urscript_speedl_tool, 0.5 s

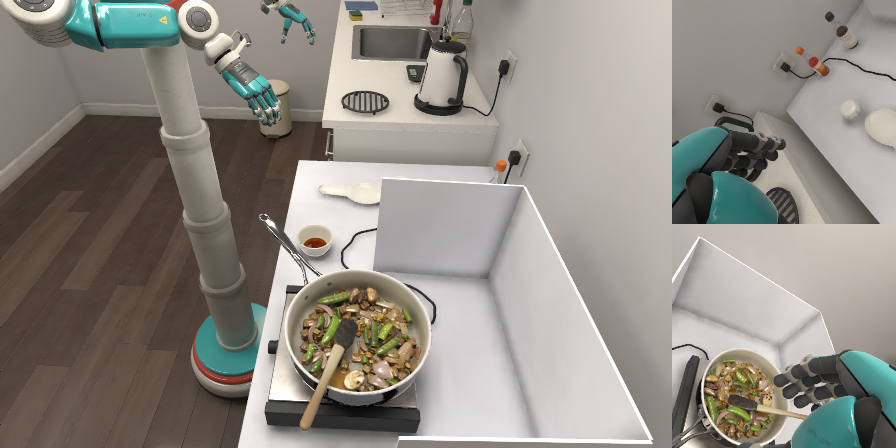R -118 324 650, 16 98 12, 80 -6 -60, 39, tips 10 6 82, 14 56 83, 3 55 83, -8 56 80, -19 57 72. L -99 358 1137, 0 100 0, -100 0 5, 63, tips 10 8 81, 14 -69 82, 3 -70 83, -8 -70 80, -19 -69 68. Camera 813, 1 66 75, 100 -1 0

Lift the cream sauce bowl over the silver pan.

speedl(in_tool([0.085, -0.020, 0.011, -0.14, 0.19, 0.67]), a=5) # right
rq_move(96) # right
set_thumb([0.000, 0.000, 0.000]) # right
set_index([0.000, 0.000, 0.000]) # right
set_middle([0.000, 0.000, 0.000]) # right
set_ring([0.000, 0.000, 0.000]) # right
set_little([0.000, 0.000, 0.000]) # right
speedl(in_tool([-0.002, 0.001, -0.055, 0.00, 0.00, 0.00]), a=5) # left
rq_move(0) # left
set_thumb([0.000, 0.000, 0.000]) # left
set_index([0.000, 0.000, 0.000]) # left
set_middle([0.000, 0.000, 0.000]) # left
set_ring([0.000, 0.000, 0.000]) # left
set_little([0.000, 0.000, 0.000]) # left
